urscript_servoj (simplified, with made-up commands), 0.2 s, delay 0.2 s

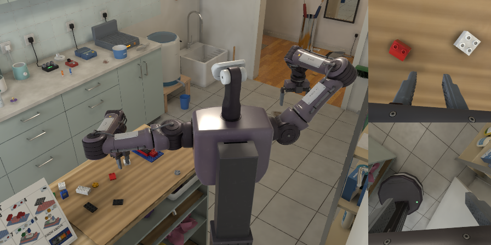R joints -8 137 12 107 -73 44 123, 422 -379 335, 0 0 -100, 0 -100 0, 110. L joints 100 101 -112 111 -80 -6 -32, 316 479 77, 0 -1 -100, 74 -67 0, 40. Torso joints 786. Base. Camera -1078 221 1270, 82 -3 -56, -5 -100 -2
right: servoj([-0.1456, 2.3988, 0.2166, 1.8705, -1.2682, 0.7717, 2.1513])
right: rq_move(0)
left: servoj([1.7515, 1.7544, -1.9494, 1.9387, -1.3910, -0.0977, -0.5572])
left: rq_move(163)
set_torso([0.786])
set_base([0.000, 0.000, 0.0000])

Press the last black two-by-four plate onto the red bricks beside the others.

right: servoj([-0.1534, 2.3925, 0.2185, 1.8734, -1.2638, 0.7616, 2.1566])
left: servoj([1.3964, 2.0431, -1.7230, 1.9708, -1.2565, -0.0470, -0.8150])
set_torso([0.790])
set_base([0.000, 0.000, -0.0004])
